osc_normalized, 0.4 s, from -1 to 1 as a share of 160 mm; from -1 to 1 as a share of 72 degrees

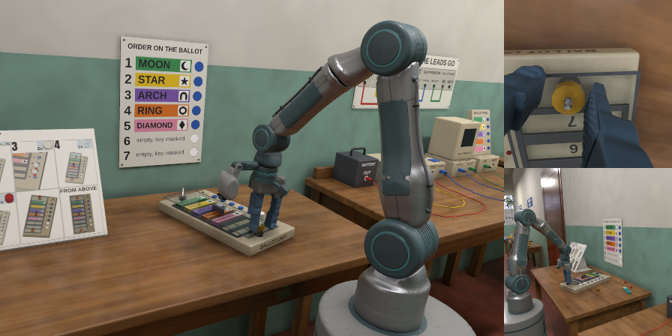R 377 180 64, 0 8 -100, -12 99 8, 39. Base. Camera -601 685 551, 86 -42 -28, -41 -91 10

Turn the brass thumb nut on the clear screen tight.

[-0.062, -0.048, -0.002, 0.006, -0.003, 0.660, 0.13, 0.000, 0.000, 0.000]
